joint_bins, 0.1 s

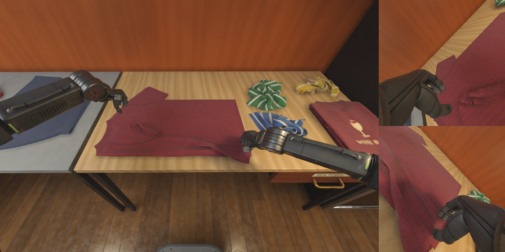R joints 58 60 -85 109 33 -51 62, 513 -240 809, 0 0 -100, 99 11 0, 26, tips 13 20 104, 18 58 105, 3 59 105, -11 59 102, -24 61 92. L joints 79 54 -86 88 63 -53 36, 625 279 932, 0 -1 -100, -100 10 0, 31, tips 12 -18 105, 18 -61 105, 3 -61 105, -10 -62 102, -24 -63 92. Torso joints 713. Base. Head 0 49. Camera 132 0 1381, 66 0 -75, 0 -100 0

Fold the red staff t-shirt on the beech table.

128 128 128 128 128 128 128 82 128 128 128 128 128 128 128 128 128 128 128 128 128 128 128 128 128 128 128 128 128 128 98 128 128 128 128 128 128 128 128 128 128 128 128 128 128 128 128 128 128 128 128 128
